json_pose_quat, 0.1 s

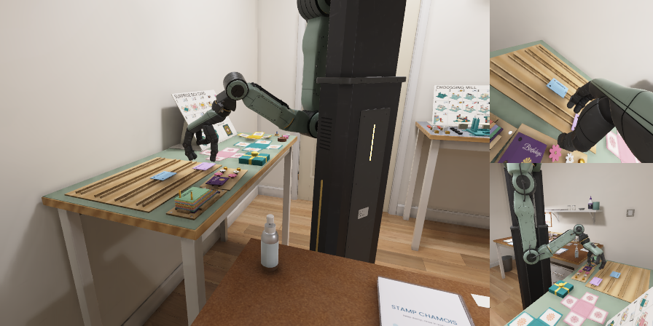R 176 401 82, -1 0 -100, 78 63 -1, 59, tips 20 17 149, 31 95 150, 8 95 150, -13 48 80. Base. Camera -705 721 342, 84 -46 -30, -49 -87 -1
{"arm": {"position": [0.176, 0.401, 0.082], "rotation": [0.007, -0.432, -0.902, 0.003], "gripper": 0.059, "thumb": [0.020, 0.017, 0.149], "index": [0.031, 0.095, 0.150], "middle": [0.008, 0.095, 0.150], "ring": [-0.013, 0.048, 0.080]}, "base": [0.000, 0.000, 0.000]}

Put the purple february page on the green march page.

{"arm": {"position": [0.219, 0.378, 0.080], "rotation": [0.003, -0.434, -0.901, 0.001], "thumb": [0.020, 0.016, 0.149]}}
